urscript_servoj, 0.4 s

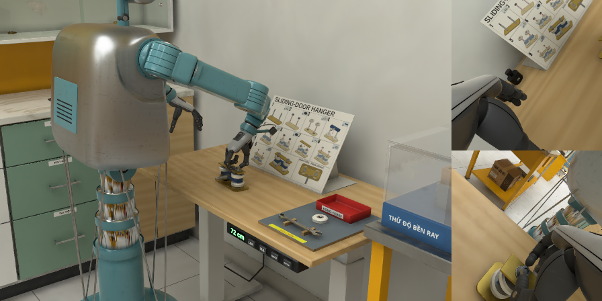R joints 71 20 -95 65 102 -92 -131, 406 -146 69, 0 0 -100, -100 6 0, 8, tips 18 30 107, 18 64 108, 7 44 72. L joints 12 37 -23 127 27 -76 19, 418 199 143, 0 0 -100, -93 36 0, 96, tips 15 12 123, 21 -106 124, 4 -106 125. Torso joints 322. Base. Camera -779 -1623 749, 58 76 -31, 79 -61 0
servoj([1.2464, 0.3417, -1.6578, 1.1400, 1.7763, -1.6121, -2.2947]) # right
rq_move(233) # right
set_thumb([0.018, 0.030, 0.107]) # right
set_index([0.018, 0.064, 0.108]) # right
set_middle([0.007, 0.044, 0.072]) # right
servoj([0.2135, 0.6441, -0.4044, 2.2167, 0.4670, -1.3316, 0.3366]) # left
rq_move(0) # left
set_thumb([0.015, 0.012, 0.123]) # left
set_index([0.021, -0.106, 0.124]) # left
set_middle([0.004, -0.106, 0.125]) # left
set_torso([0.322])
set_base([0.000, 0.000, 0.0000])

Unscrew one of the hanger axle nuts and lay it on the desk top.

servoj([1.1453, 0.6368, -1.5318, 1.4006, 1.8662, -1.1495, -1.5833]) # right
rq_move(234) # right
set_thumb([0.018, 0.031, 0.107]) # right
set_index([0.018, 0.063, 0.107]) # right
set_middle([0.007, 0.043, 0.074]) # right
servoj([0.2142, 0.6444, -0.4040, 2.2184, 0.4673, -1.3337, 0.3372]) # left
